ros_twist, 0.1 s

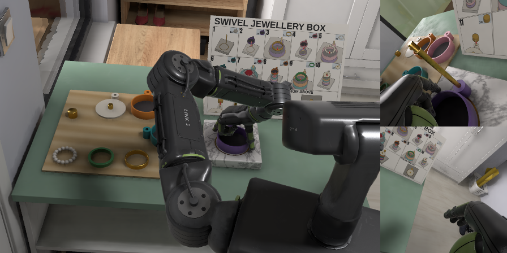R 382 -143 321, 0 0 -100, 100 0 0, 96, tips 15 -12 123, 21 106 124, 4 106 125, -13 107 122, -28 104 102. L 523 236 53, 0 1 -100, -29 -96 -1, 73, tips 15 13 123, 15 -106 123, 6 -44 74, -10 -41 66, -22 -39 60. Base. Camera -504 105 951, 74 19 -65, 30 -95 7

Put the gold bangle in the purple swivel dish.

right_twist: {linear: {x: 0.000, y: 0.000, z: 0.000}, angular: {x: 0.00, y: 0.00, z: 0.00}}
right_gripper: {position: 0.096}
right_thumb: {thumb_x: 0.000, thumb_y: 0.000, thumb_z: 0.000}
right_index: {index_x: 0.000, index_y: 0.000, index_z: 0.000}
right_middle: {middle_x: 0.000, middle_y: 0.000, middle_z: 0.000}
right_ring: {ring_x: 0.000, ring_y: 0.000, ring_z: 0.000}
right_little: {little_x: 0.000, little_y: 0.000, little_z: 0.000}
left_twist: {linear: {x: 0.001, y: -0.002, z: 0.014}, angular: {x: 0.00, y: 0.00, z: 0.00}}
left_gripper: {position: 0.073}
left_thumb: {thumb_x: 0.000, thumb_y: 0.000, thumb_z: 0.000}
left_index: {index_x: 0.000, index_y: 0.000, index_z: 0.000}
left_middle: {middle_x: 0.000, middle_y: 0.000, middle_z: 0.000}
left_ring: {ring_x: 0.000, ring_y: 0.000, ring_z: 0.000}
left_little: {little_x: 0.000, little_y: 0.000, little_z: 0.000}
cmd_vel: {linear: {x: 0.000, y: 0.000}, angular: {z: 0.00}}
